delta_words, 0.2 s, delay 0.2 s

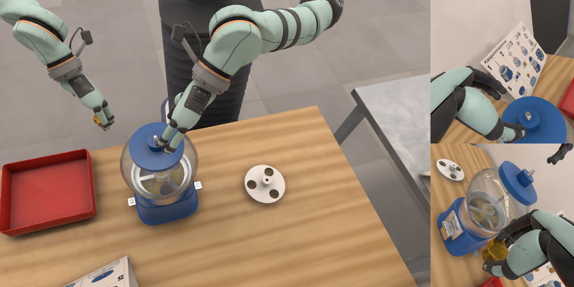R -211 575 390, 1 100 0, 69 -1 -73, 29, tips 13 19 105, 18 60 105, 3 60 105. L -52 471 298, -45 89 8, 18 0 98, 52, tips 13 -7 105, 18 -72 105, 4 -72 105. Camera 825, 7 86 50, 100 -8 0

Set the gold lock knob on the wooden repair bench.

R left 14 down 59 away 7 cw 17 close 15t501516496i499490498m500494498 L right 0 open 1t500500500i500500500m500499500
